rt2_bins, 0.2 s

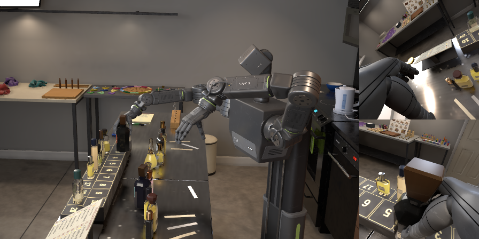R 501 -524 1123, 21 46 -86, 91 -40 1, 58, tips 13 6 106, 17 76 105, 3 77 105, -11 70 102, -24 72 92. L 447 169 1308, 0 0 -100, -100 0 0, 81, tips 13 10 103, 18 -89 104, 3 -89 105, -11 -90 102, -24 -88 86. Base. Camera 1060 1531 1810, -37 -89 -28, -92 38 2

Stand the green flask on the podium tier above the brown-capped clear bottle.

0 131 94 127 128 128 131 118 128 128 128 128 128 128 128 128 128 128 127 128 128 128 128 128 128 128 128 128 128 0 128 128 128 128 128 128 128 128 128 128 128 128 128 128 128 128 128 128
